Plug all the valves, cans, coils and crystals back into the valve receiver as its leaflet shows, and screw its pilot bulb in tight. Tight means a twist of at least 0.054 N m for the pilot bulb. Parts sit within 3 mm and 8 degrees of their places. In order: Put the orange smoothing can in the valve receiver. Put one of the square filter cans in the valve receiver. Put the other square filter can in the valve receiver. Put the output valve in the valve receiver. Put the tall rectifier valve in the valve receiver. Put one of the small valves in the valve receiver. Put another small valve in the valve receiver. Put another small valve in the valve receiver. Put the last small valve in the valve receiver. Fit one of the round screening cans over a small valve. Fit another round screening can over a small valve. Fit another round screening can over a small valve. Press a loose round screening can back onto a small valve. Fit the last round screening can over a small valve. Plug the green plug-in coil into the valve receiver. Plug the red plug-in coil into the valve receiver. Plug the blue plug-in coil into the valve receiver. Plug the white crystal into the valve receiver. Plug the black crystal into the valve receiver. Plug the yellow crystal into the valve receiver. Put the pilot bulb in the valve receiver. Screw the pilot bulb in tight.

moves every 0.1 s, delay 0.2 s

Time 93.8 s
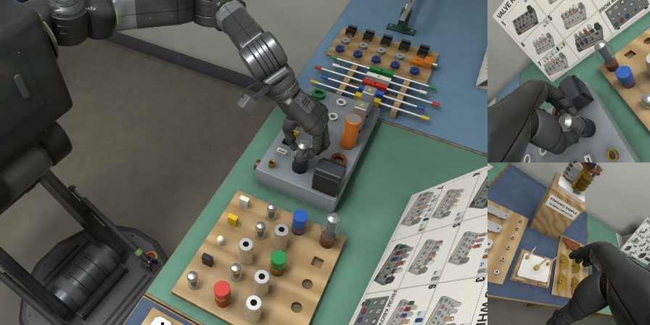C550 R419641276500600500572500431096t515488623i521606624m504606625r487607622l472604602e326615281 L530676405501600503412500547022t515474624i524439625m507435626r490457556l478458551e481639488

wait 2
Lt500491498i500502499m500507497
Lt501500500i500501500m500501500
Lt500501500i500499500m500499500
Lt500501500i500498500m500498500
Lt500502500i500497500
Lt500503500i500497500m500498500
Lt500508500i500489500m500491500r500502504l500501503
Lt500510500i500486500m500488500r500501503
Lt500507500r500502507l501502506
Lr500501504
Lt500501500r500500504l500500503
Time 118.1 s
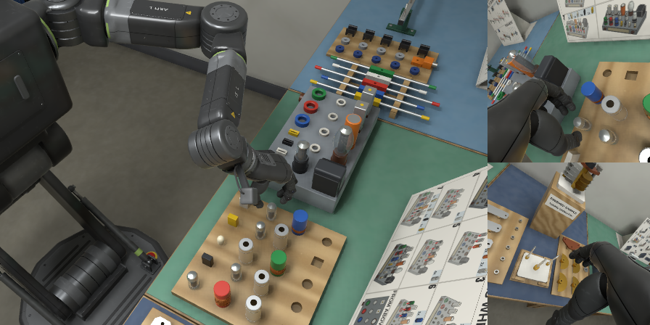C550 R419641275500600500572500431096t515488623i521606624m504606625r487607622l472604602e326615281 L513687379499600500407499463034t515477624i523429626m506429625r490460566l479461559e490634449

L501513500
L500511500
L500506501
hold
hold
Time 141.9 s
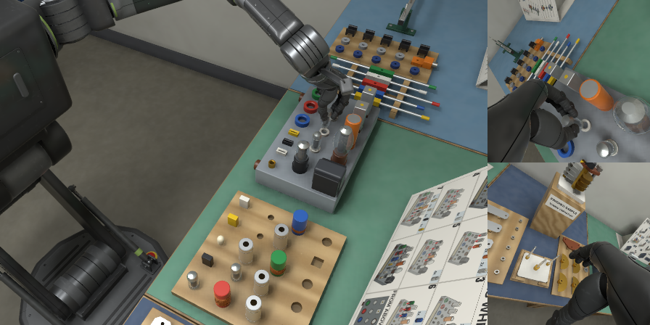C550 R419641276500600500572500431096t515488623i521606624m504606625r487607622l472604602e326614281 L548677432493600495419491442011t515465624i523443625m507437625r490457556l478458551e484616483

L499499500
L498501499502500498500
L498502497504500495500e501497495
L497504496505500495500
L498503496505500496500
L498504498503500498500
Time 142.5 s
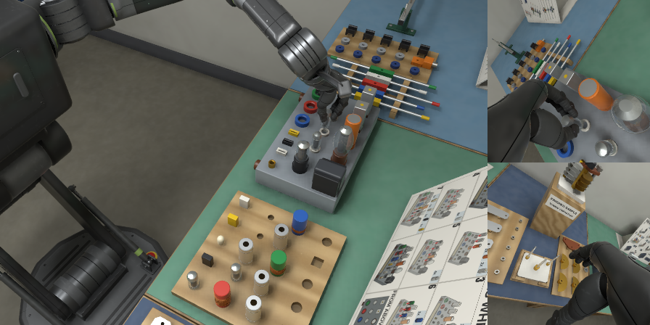C550 R419641276500600500572500431096t515488623i521606624m504606625r487607622l472604602e326614281 L547677431496600498419496441011t515466624i523443625m507437625r490457556l478458551e484615482

L500502500
L500502501
L500502501
L499502501
L499502501
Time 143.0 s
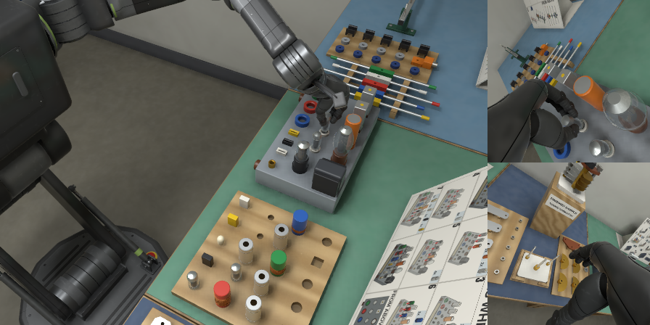C550 R419641276500600500572500431096t515488623i521606624m504606625r487607622l472604602e326614281 L547679430499600502419500441011t515466624i523443625m507437625r490457556l478458551e485616480

L499502501
L499503500
L499503500
L500504500
L500505501
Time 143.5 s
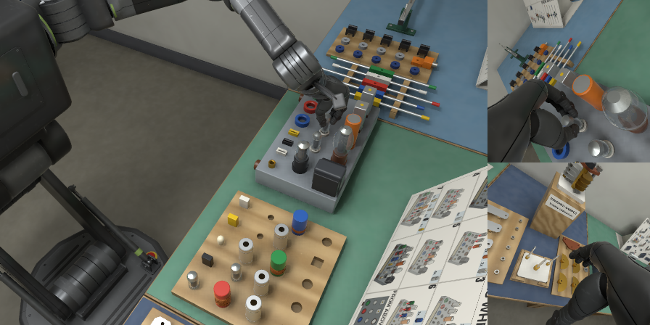C550 R419641276500600500572500431096t515488623i521606624m504606625r487607622l472604602e326614281 L547680430499600501419500441011t515465624i523443625m507437625r490457556l478458551e485616480

L499506501
L499506501
L499507501
L499508502
L499508501
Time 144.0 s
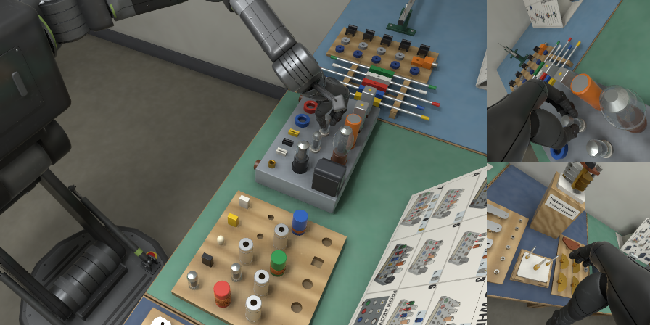C550 R419641276500600500572500431096t515488623i521606624m504606625r487607622l472604602e326614281 L547681430500600501419500441011t515466624i523443625m507437625r490457556l478458551e485617480

L499507501
L500500501500500500500
hold
hold
hold
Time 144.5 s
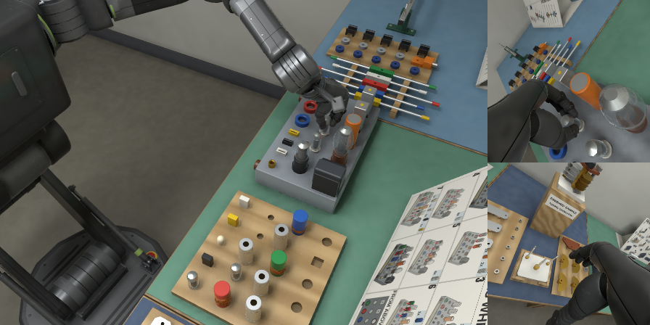C550 R419641276500600500572500431096t515488623i521606624m504606625r487607622l472604602e326614281 L547681430500600501419501441011t515466624i523443625m507437625r490457556l478458551e485617480

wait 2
L499499500500500501500
L499498500t502480492i499507497m499512494
L499497501
L499496501
hold
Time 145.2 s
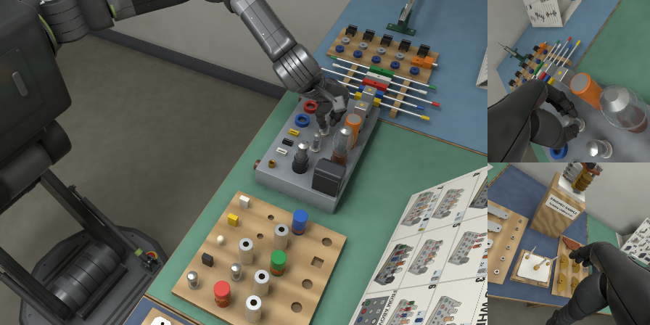C550 R419641276500600500572500431096t515488623i521606624m504606625r487607622l472604602e326614281 L547681430499600502419500441011t515466624i523443625m506437625r490457556l478458551e485617480

hold
hold
hold
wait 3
L499499500
hold
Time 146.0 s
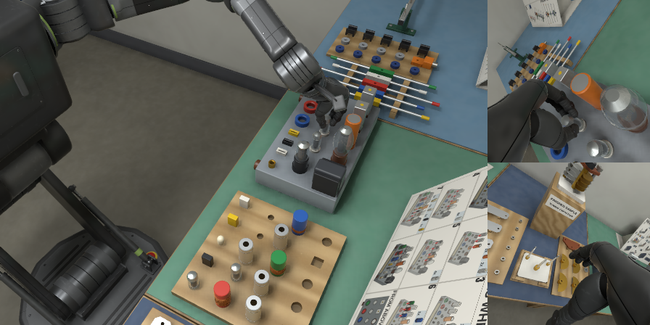C550 R419641276500600500572500431096t515488623i521606624m504606625r487607622l472604602e326614281 L547681430499600501419500441010t515465624i523443625m506437625r490457556l478458551e485617481

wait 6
Lt501486495i499505498m500509496
Lt500496499i500502500m500503499
Lt500501500i500499500m500499500
Lt500501500i500499500m500499500
Lt500502500i500498500m500498500
Lt500502500i500498500m500498500
Lt500507500i500492500m500494500r500501502l500500502
Lt500507500i500491500m500494500r500502504
Lm500497500r501503505l501502505
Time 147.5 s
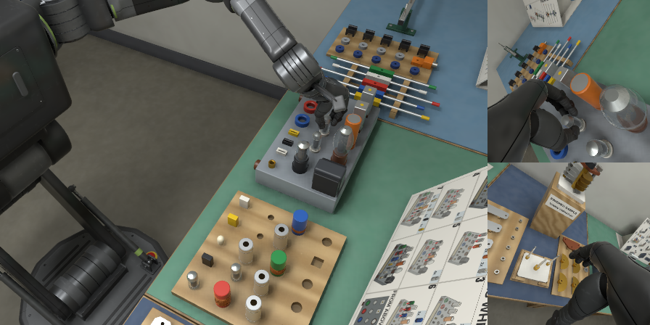C550 R419641276500600500572500431096t515488623i521606624m504606625r487607622l472604602e326614281 L547681430499600501419500441019t515469624i524439625m506432625r490457556l478458551e485617480

Lm500501500r500501506l500501503
Ll501503504
Lt501501500i500499500r500500504l501501503
L499498501
L499494501r500500502l500500502
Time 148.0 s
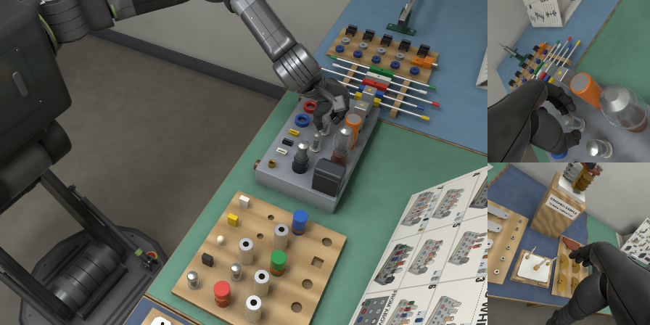C550 R419641276500600500572500431096t515488623i521606624m504606625r487607622l472604602e326614281 L547681430499600501419500441029t515475624i524431625m506430625r490459564l479461557e485617480

L499488501
L500484500r500500501l500500501
L499481500
L499478500
L499475500
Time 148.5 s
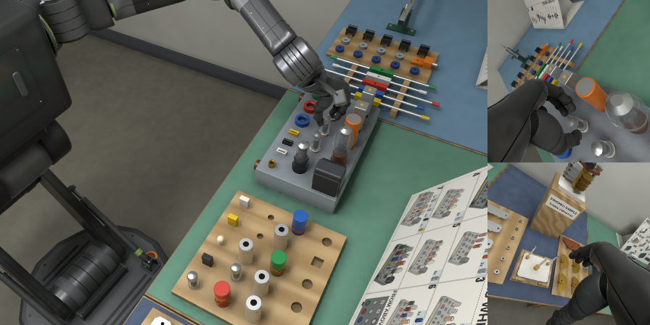C550 R419641276500600500572500431096t515488623i521606624m504606625r487607622l472604602e326614281 L547676430499600501419500441030t515475624i524431625m506430625r490460566l479461559e485615481

L499475500
L499477501
L500479501
L500484501
L500489500
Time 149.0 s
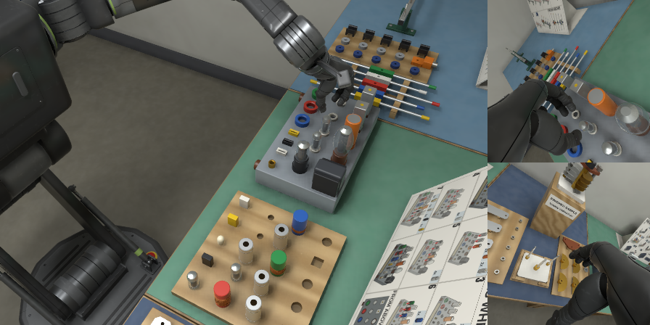C550 R419641276500600500572500431096t515488623i521606624m504606625r487607622l472604602e326614281 L547665430499600501419500441030t515475624i524431625m506430625r490460566l479461559e484612482

hold
hold
hold
L494500494e500495497
L489500488500501500500
L484499481
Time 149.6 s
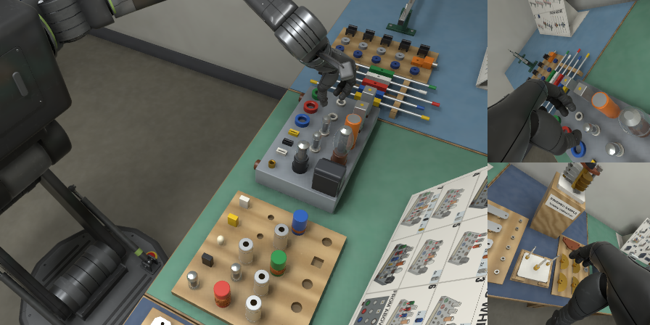C550 R419641276500600500572500431096t515488623i521606624m504606625r487607622l472604602e326614281 L547663430499600501419500441030t515475624i524431625m506430625r490460566l479461559e484611481

L481499478500501500500
L477499472500502500500
L474499469
L471499464500502500500
L469500463e505495476
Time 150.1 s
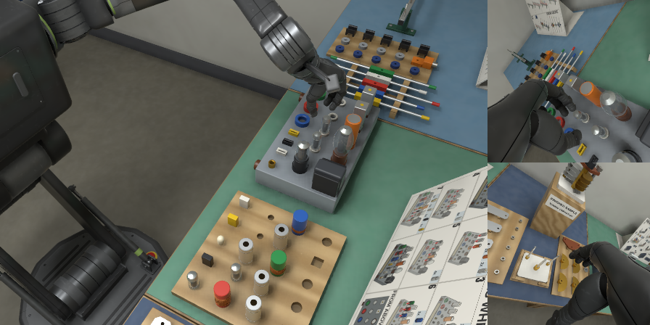C550 R419641276500600500572500431096t515488623i521606624m504606625r487607622l472604602e326614281 L539663419499600501418500443030t515475624i524431625m506430625r490460566l479461559e486610475

L468501462500502500500e504493474
L468501463500502500500
L468500463500502500500
L469497462499502500500
L468498461499502500500e500491465
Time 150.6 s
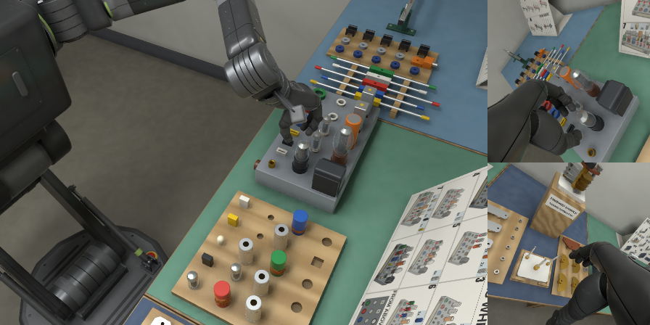C550 R419641276500600500572500431096t515488623i521606624m504606625r487607622l472604602e326614281 L524664401500600502416501445030t515475624i524431625m506430625r490460566l479461559e488608462

L468500462499502500500e497485463
L467500462500502500500e494481461
L466500463500502501500e492483460
L467499462500502500500e491488459
L468499462499502500500e487486459
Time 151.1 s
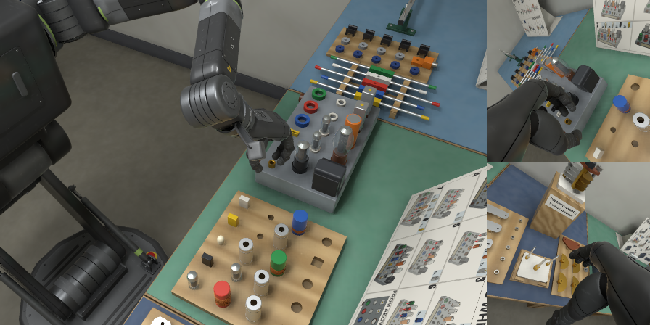C550 R419641275500600500572500431096t515488623i521606624m504606625r487607622l472604602e326614281 L508664382500600501414501448030t515475624i524431625m506430625r490460566l479461559e486601444

L468499461499502500500e485488458
L468499462499502500500e485493459
L468499462499502500500e486500461
L469501463500502500500e485504461
L469502463500503500500e482505461
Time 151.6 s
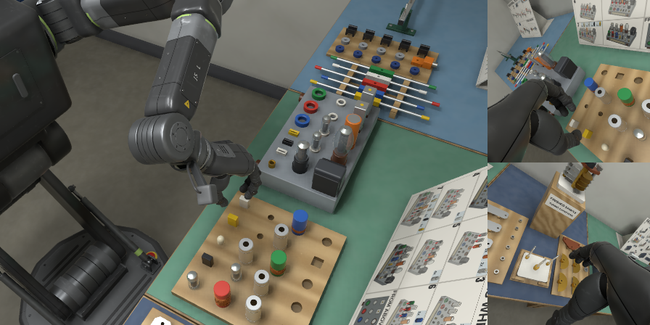C550 R419641275500600500572500431096t515488623i521606624m504606625r487607622l472604602e326614281 L492664362500600501413501451030t515475624i524431625m506430625r490460566l479461559e479597424

L470503463499503500500e481506463
L472510467e482510466
L477519473499501500500e487520471
L484528484e496533480
L492531493e502539489
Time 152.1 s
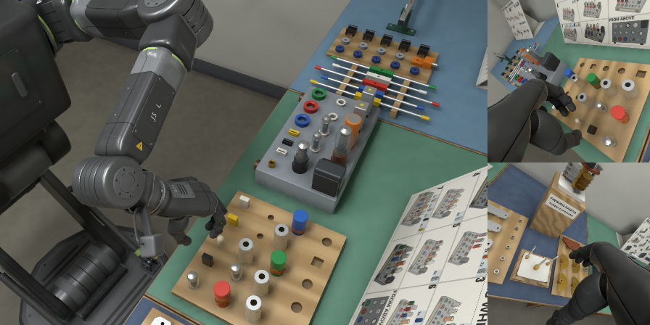C550 R419641275500600500572500431096t515488623i521606624m504606625r487607622l472604602e326614281 L478667344500600500411501454030t515475624i524431625m506430625r490460566l479461559e471602406

L498529499e504537494
L500525501e503527498
L500518501e501519498
L500512501e500513498
L499507501e500509499
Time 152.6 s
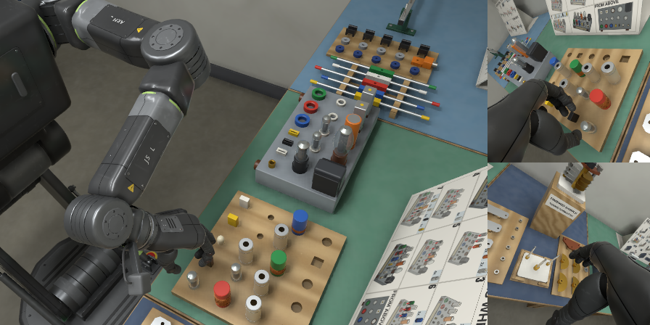C550 R419641276500600500572500431096t515488623i521606624m504606625r487607622l472604602e326614281 L475681340500600500411500454030t515475624i524431625m506430625r490460566l479461559e473617404

hold
hold
hold
hold
hold
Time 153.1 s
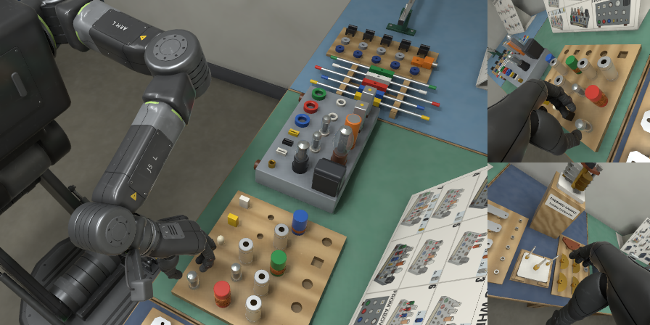C550 R419641275500600500572500431096t515488623i521606624m504606625r487607622l472604602e326614281 L475683340500600500411500454030t515475624i524431625m506430625r490460566l479461559e473619404

hold
L500499502
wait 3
L500502502
L501506502
L501511502
L501513502
L501514501
L501513501
